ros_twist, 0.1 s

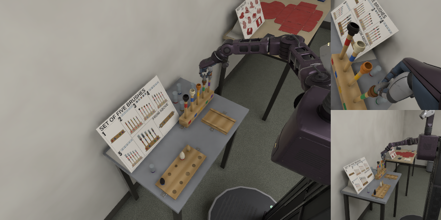R 542 -345 227, 0 1 -100, 91 43 1, 3, tips 12 29 104, 13 50 105, 5 38 53, -8 36 47, -18 35 43. Base. Camera 182 496 1058, 39 -50 -77, -84 -54 -7

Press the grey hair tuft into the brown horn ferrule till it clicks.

twist: {linear: {x: -0.007, y: 0.000, z: -0.022}, angular: {x: 0.00, y: 0.00, z: 0.00}}
gripper: {position: 0.000}
thumb: {thumb_x: 0.000, thumb_y: 0.000, thumb_z: 0.000}
index: {index_x: 0.000, index_y: 0.000, index_z: 0.000}
middle: {middle_x: 0.000, middle_y: 0.000, middle_z: 0.000}
ring: {ring_x: 0.000, ring_y: 0.000, ring_z: 0.000}
little: {little_x: 0.000, little_y: 0.000, little_z: 0.000}
cmd_vel: {linear: {x: 0.000, y: 0.000}, angular: {z: 0.00}}
